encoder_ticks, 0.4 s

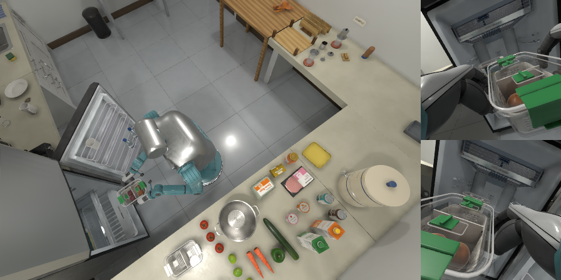R joints 20 7 -26 109 -13 -49 48, 583 -76 533, 40 34 -85, 92 -18 36, 28, tips 14 26 124, 20 68 125, 4 69 125. L joints 18 10 -30 113 -16 -51 53, 560 70 532, 39 -34 -85, -92 -17 -35, 29, tips 15 -25 124, 21 -69 125, 4 -70 126. Torso joints 135. Base. Camera 97 502 1974, -17 -32 -93, -81 59 -6
2277,2125,1753,3291,1900,1488,2594,28,14,26,124,20,68,125,4,69,125,2253,2158,1710,3332,1866,1470,2648,29,15,-25,124,21,-69,125,4,-70,126,135,0,0,2048

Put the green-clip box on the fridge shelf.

2311,2180,1697,3344,1874,1448,2672,28,15,26,124,21,68,125,4,69,125,2227,2112,1746,3382,1860,1474,2573,29,16,-25,124,22,-70,126,4,-69,126,93,0,0,2048
